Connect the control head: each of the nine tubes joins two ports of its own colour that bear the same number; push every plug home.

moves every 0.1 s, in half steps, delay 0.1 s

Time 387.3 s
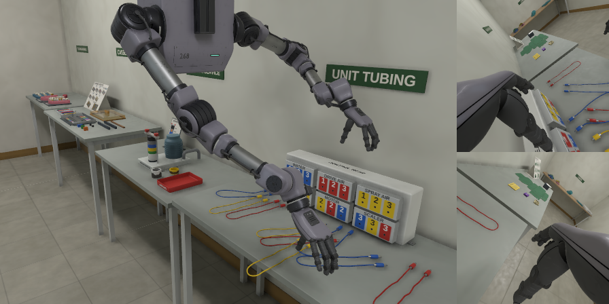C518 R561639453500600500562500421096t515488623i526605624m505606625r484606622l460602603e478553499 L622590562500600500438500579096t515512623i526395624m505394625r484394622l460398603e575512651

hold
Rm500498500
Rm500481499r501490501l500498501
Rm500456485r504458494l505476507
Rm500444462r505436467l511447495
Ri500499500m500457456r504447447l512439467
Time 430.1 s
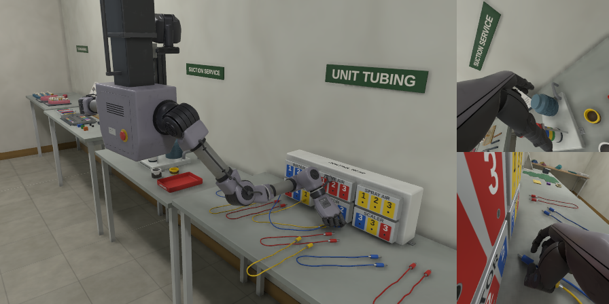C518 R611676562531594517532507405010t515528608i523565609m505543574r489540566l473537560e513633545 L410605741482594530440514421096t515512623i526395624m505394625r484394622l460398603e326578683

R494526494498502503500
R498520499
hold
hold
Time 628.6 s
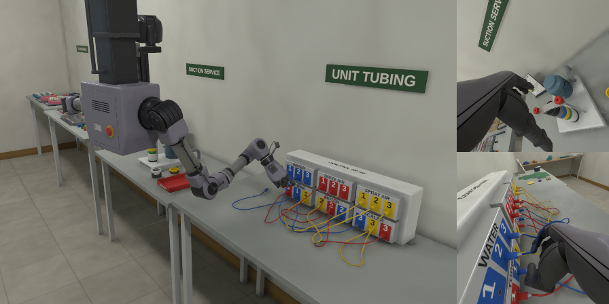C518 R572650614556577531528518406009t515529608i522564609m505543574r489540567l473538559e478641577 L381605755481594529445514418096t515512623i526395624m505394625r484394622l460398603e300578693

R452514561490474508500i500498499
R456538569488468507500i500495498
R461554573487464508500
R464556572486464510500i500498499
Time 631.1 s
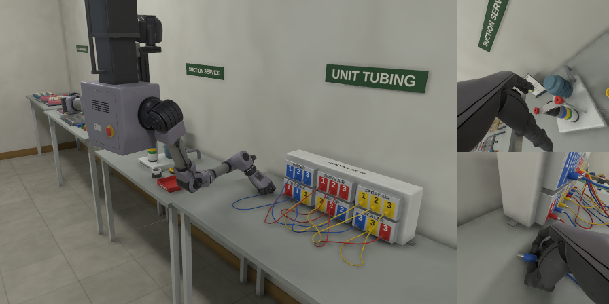C518 R550681651519591536578508438008t516530608i522563609m505543574r489540566l473538559e460641595 L381605755481594529445514418096t515512623i526395624m505394625r484394622l460398603e300578693

hold
Rt500503500i500495500
Rt500499500i500499499
Rt500504498i499496497m500500498r500501498l500500498
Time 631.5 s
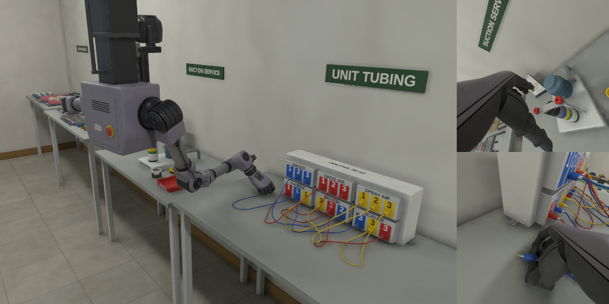C518 R550681651519591536578508438003t516533608i522559610m505543574r489540566l473538559e460641595 L381605755481594529445514418096t515512623i526395624m505394625r484394622l460398603e300578693

Rt501508496i500492495m500500497r500500497
Rt501509496i499491495m500500497r500500497l500500497
R497488493t501506498i500494498m500500497r500500497
R492466480500502500500t501503500i500497500m500500497r500500497l500500498
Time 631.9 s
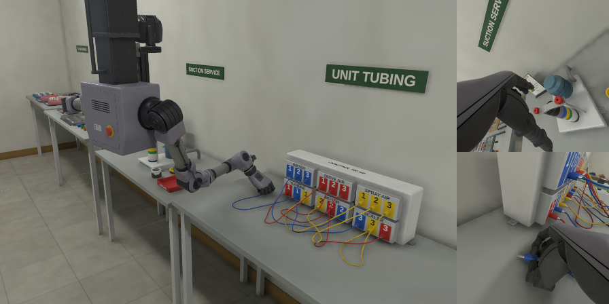C518 R550681651519591536578508438001t515534607i522557608m505544571r489540563l473538557e460641595 L381605755480594529445514418096t515512623i526395624m505394625r484394622l460398603e300578693

R495444461501508498500m500500497r500500497l500500498
R506434441501520498500t501503499i500497498m500500497r500500497l500500498
R518430430501528498500t501505498i499495497m500500497r500501497l500500498
R523428426504532498500t501506497m500500497l500501498
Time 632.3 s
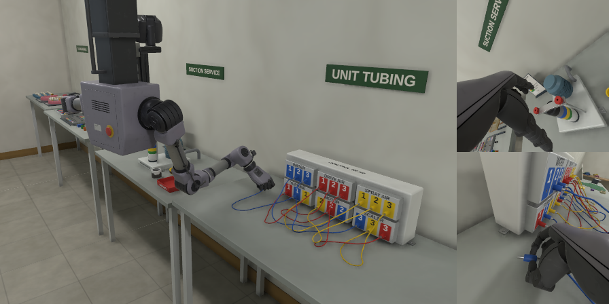C518 R549671644522591535574508433002t515534608i522557609m505544568r489540560l473538555e459643592 L381605755480594529445514418096t515512623i526395624m505394625r484394622l460398603e300578693

R529430428504532498500t502507497i500494497m500500497r500501498l500501498
R535436434502532497500t502508496i499493496m500500497r500501498l500501498
R545438441502530497500t502509496i499492495m500501498
R550440447501530498500i499491495r500501499l500501499
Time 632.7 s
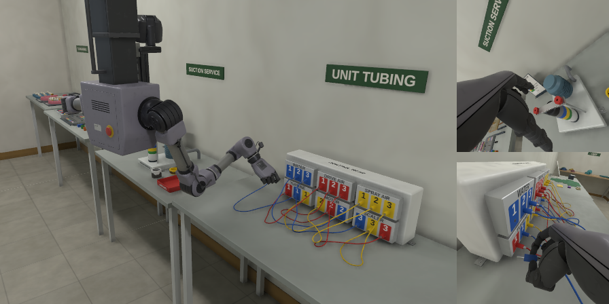C518 R555657629531589532558509419001t515534607i522557609m505544564r488541557l473539552e466643588 L381605755481594529445514418096t515512623i526395624m505394625r484394622l460398603e300578693

R549460466501524498500i499492496m500501499r500501499l500501499
R544488496t502505498i500495498
R530508513500504500500t502504499i500496499l500501499
R514508512
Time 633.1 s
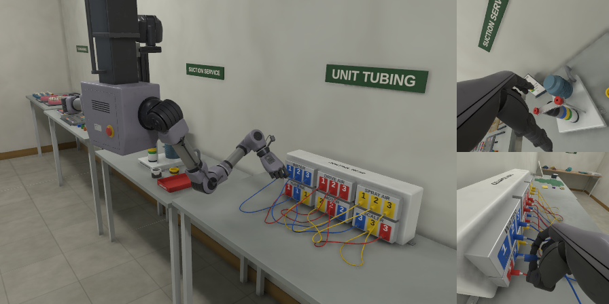C518 R565649622537589527544509411001t515535607i522557609m505545563r488543556l472540551e477639587 L381605755481594529445514418096t515512623i526395624m505394625r484394622l460398603e300578693

R505504503
hold
hold
hold
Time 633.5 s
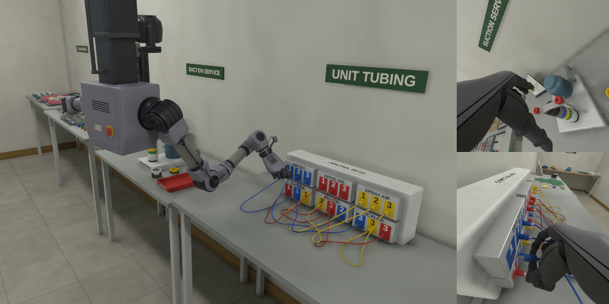C518 R567650624537589527544509410002t515534608i522557610m505545563r488543556l472540551e479638588 L381605755480594529445514418096t515512623i526395624m505394625r484394622l460398603e300578693

R501502503501504498500
R502502504501506498500
R503502507501508498500
R504502508501508498500
R507502507
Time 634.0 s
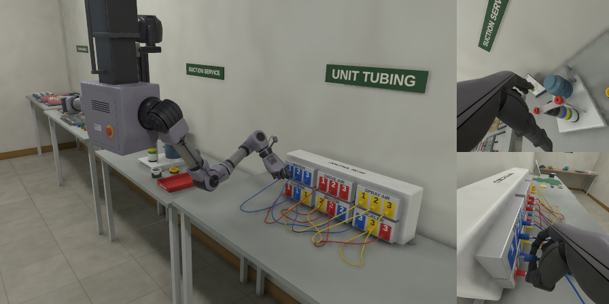C518 R568650624539588526540509409002t515534608i522557610m505545563r488543556l472540551e479637589 L381605755480594529445514418096t515512623i526395624m505394625r484394622l460398603e300578693

R509502508
R508500506
hold
hold
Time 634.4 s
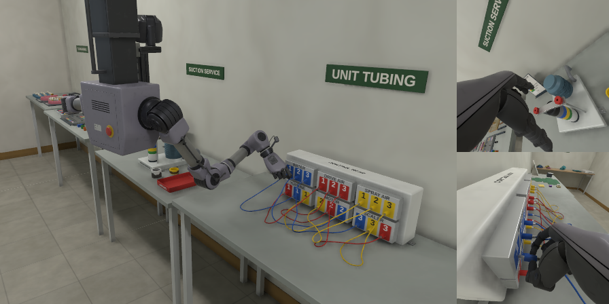C518 R569651626540588526538509408002t515534608i522557610m505545563r488543556l472540551e480636591 L381605755480594529445514418096t515512623i526395624m505394625r484394622l460398603e300578693

R502498501t502506498i500494497
Rt502505498
Rt502506498
R503498502501502498500t502510496i499491495m500500501r500500501l500500501
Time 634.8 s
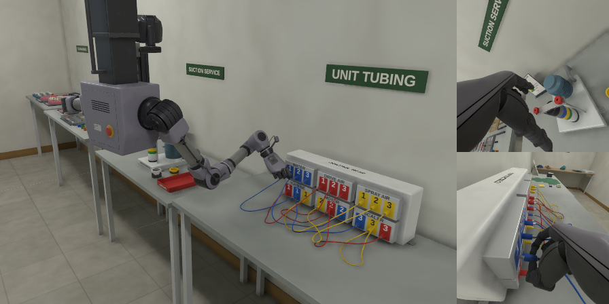C518 R569651626540588526539509408002t515534608i522557610m505545563r488543556l472540551e480636591 L381605755480594529445514418096t515512623i526395624m505394625r484394622l460398603e300578693

R507496504505504496500t504518491i499483489m500500502l500499502
R509494508507508493500t506527483i498476480
R512492515509512489500t507530479i498473476l500499500
R512490522511516488500i498472476m500500499l500500499
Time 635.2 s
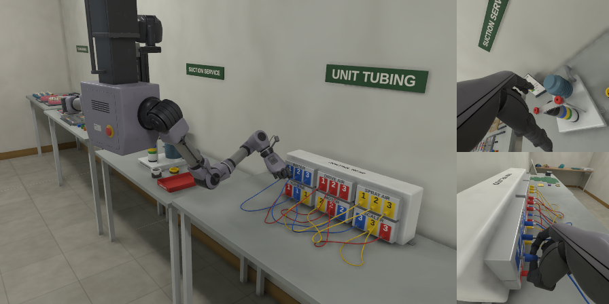C518 R570650626543586527536511407000t513536608i522557609m505545564r488543557l472540552e480636591 L381605755480594529445514418096t515512623i526395624m505394625r484394622l460398603e300578693

R513488528513518487500t509529479r500500499l500501499
R515486532512516489500
R515486532512510489500i498470475m500500499
R518484534511506488500
